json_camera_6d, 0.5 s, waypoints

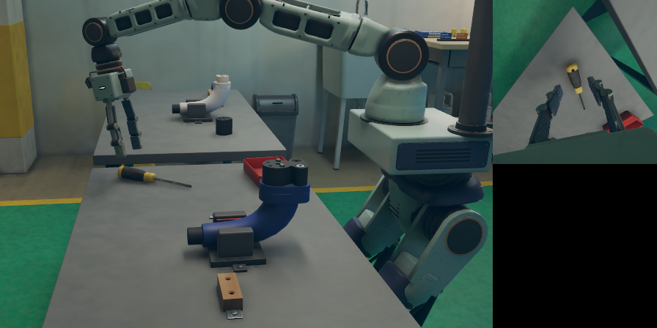R -295 -48 1397, 18 95 24, 35 -29 89, 62. Base. Camera 476, 2 -95 -30
{"arm": {"position": [-0.295, -0.048, 1.397], "rotation": [-0.918, 0.078, 0.388, 0.352, -0.287, 0.891], "gripper": 0.062}, "base": [0.000, 0.000, 0.000]}

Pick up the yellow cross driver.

{"arm": {"position": [-0.287, 0.016, 1.414], "rotation": [-0.914, 0.072, 0.400, 0.365, -0.285, 0.886], "gripper": 0.062}, "base": [0.000, 0.000, 0.000]}
